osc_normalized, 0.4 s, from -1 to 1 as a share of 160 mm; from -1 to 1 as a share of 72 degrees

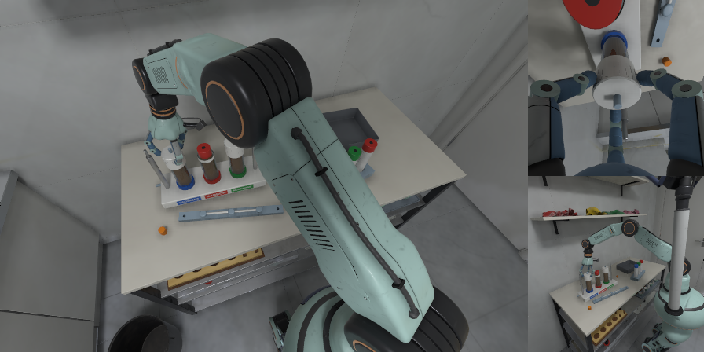R 568 296 205, 1 17 -99, -72 69 11, 58, tips 0 -35 146, 32 19 145, -33 19 147. Base. Head -19 55. Camera 38 186 747, 54 -19 -82, -33 -95 0

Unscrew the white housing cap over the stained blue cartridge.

[-0.001, 0.005, -0.004, 0.007, 0.081, -0.447, -0.01, 0.000, -0.048, 0.000, 0.041, 0.016, 0.008, -0.025, 0.017, 0.001, 0.000, 0.000, 0.000, 0.000, 0.000]
